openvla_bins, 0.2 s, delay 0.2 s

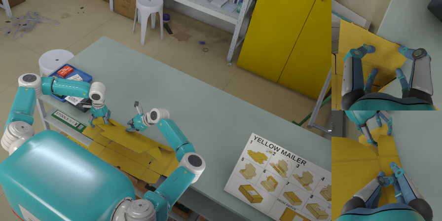R -177 77 1548, -70 25 67, 70 44 56, 0, tips 0 20 110, 18 0 130, 0 25 131, -16 0 131. L -333 57 1622, -8 67 73, -67 -58 46, 68, tips 0 41 123, 41 0 123, 0 -41 123, -40 0 123. Base. Camera 2072, 9 -67 -73

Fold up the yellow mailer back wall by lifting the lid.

140 126 124 129 121 124 0 128 128 128 128 128 128 128 129 128 128 128 128 128 128 128 128 128 128 148 128 128 128 127 128 128 128 128 128 127 128 127 128 128 128
